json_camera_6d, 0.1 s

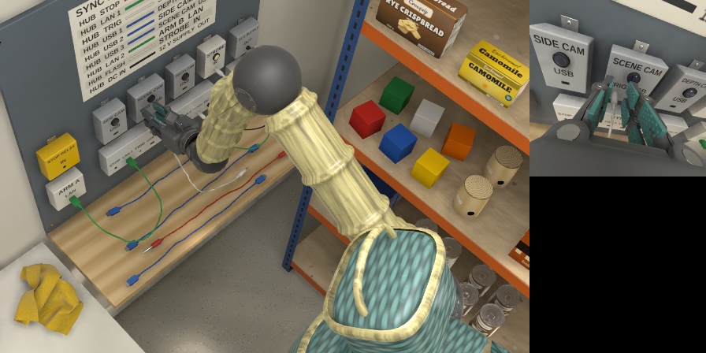R -277 -152 1739, -66 -44 61, 74 -51 44, 24. Base. Camera 1696, 11 -56 -82
{"arm": {"position": [-0.277, -0.152, 1.739], "rotation": [-0.113, -0.739, -0.664, 0.744, -0.505, 0.437], "gripper": 0.024}, "base": [0.000, 0.000, 0.000]}

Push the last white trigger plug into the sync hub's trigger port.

{"arm": {"position": [-0.268, -0.149, 1.726], "rotation": [-0.113, -0.740, -0.664, 0.744, -0.505, 0.437], "gripper": 0.024}, "base": [0.000, 0.000, 0.000]}
